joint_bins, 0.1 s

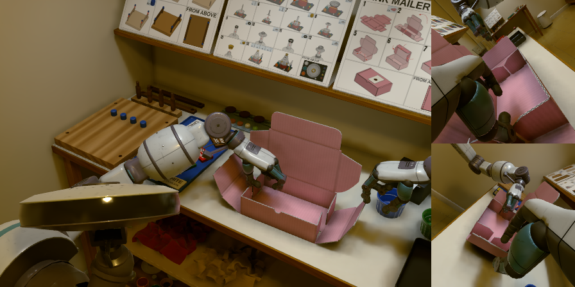R joints 121 50 -69 67 128 -88 -70, 830 -307 980, 0 23 -97, -3 97 23, 19, tips 22 29 153, 23 83 154, 9 54 92. L joints 96 30 -45 86 94 -70 -47, 833 11 885, 14 -30 -94, -6 95 -31, 24, tips 25 -25 132, 25 -84 135, 9 -54 92. Torso joints 282. Base. Camera -223 -468 1852, 69 44 -57, 54 -84 0

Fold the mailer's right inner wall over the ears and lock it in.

126 129 128 126 130 128 124 25 128 128 128 128 129 128 128 128 128 128 128 128 128 128 128 128 62 128 128 128 128 128 128 128 128 128 128 128 128 128
